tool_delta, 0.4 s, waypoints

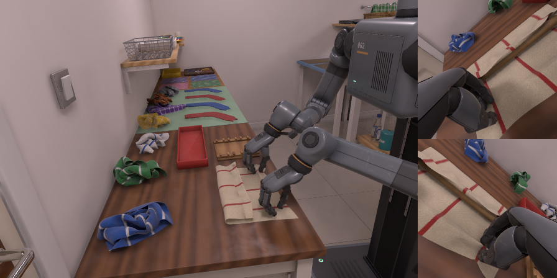R 135 508 847, 2 100 0, -100 2 -8, 9, tips 17 35 124, 25 62 125, 6 59 125, -14 59 121. L 153 509 638, 3 100 0, 100 -3 7, 13, tips 17 -33 124, 25 -64 125, 6 -60 125, -14 -59 121. Base. Camera 1325, -3 41 91, 100 8 0

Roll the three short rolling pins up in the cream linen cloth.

R500501504501500500491t500509500i499488499m500492500r501490500 L499498503499500500487t500492500i500507500m500508500r501510500
